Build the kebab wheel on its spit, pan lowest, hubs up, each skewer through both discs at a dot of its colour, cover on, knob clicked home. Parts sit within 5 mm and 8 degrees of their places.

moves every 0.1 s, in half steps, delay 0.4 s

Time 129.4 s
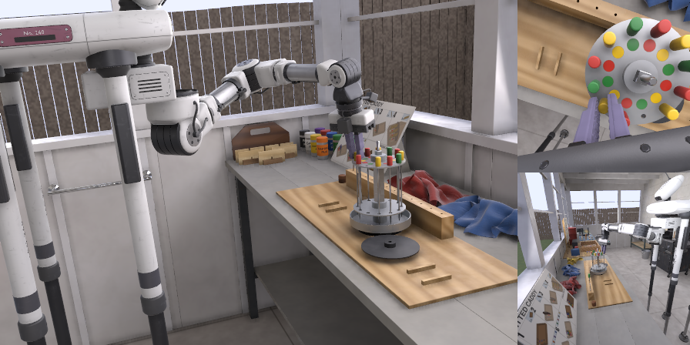C515 R561580567513598514575500434013e492523625

hold
hold
hold
R500482500
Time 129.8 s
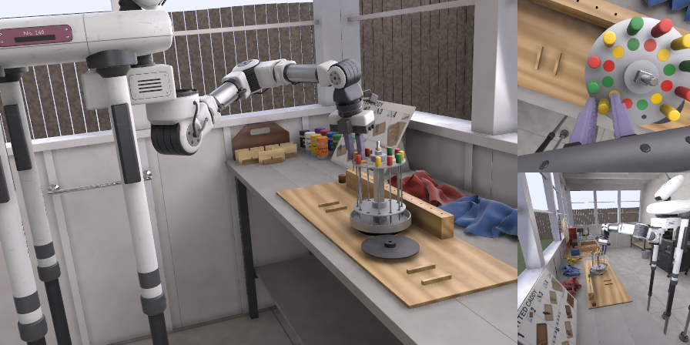C515 R561580567513598514575500434020e492523625

R500464502500500500514
R500456512500506500500
R503460525500514502500
R508474542500524502500
R510492555500532500500
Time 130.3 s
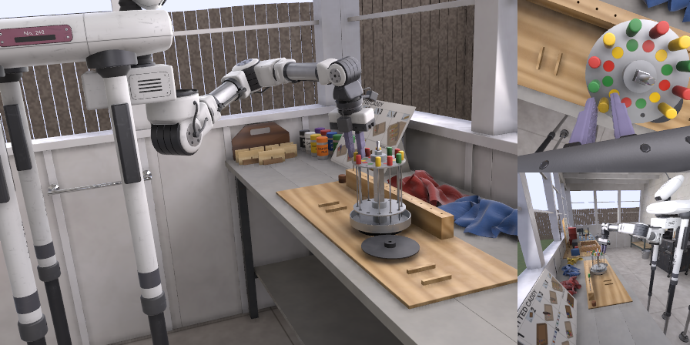C515 R561577567513598514575500434020e492523625

R511500561500534500500
R510500563500536500500
R510500565500536500500
R511502571500534502500
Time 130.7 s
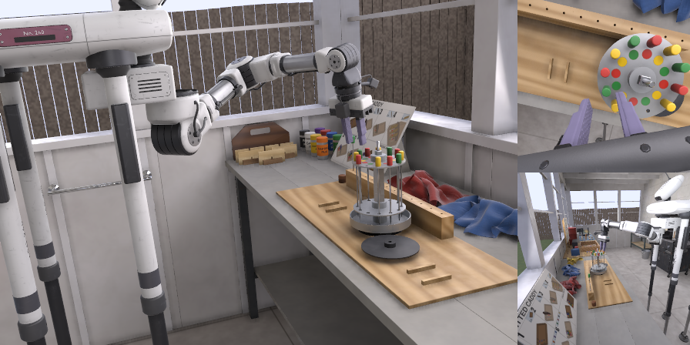C515 R562570576514598512562500422034e486522628

R513502580500530502500
R514504588500524500500
R514506596500514500500e479524514
R516508601e479522512
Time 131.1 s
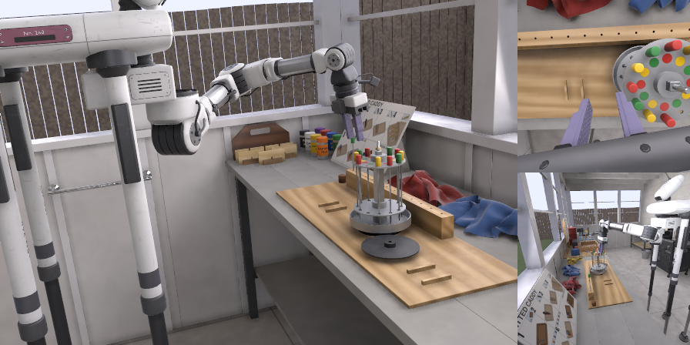C515 R564570588516598508542500409034e481526632

R517508603e488516508
R517508603502500498500
R515508603
R517508605
